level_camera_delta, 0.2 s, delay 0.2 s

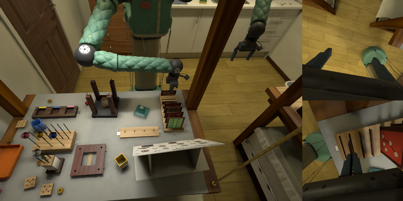R 167 802 748, 0 100 0, 7 0 -100, 4. L 649 654 927, 0 100 0, -99 0 -12, 110. Base. Camera 937, 3 78 63, 100 -3 0

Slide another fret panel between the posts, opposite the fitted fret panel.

R421436477500501500496 L499500500 B500500500
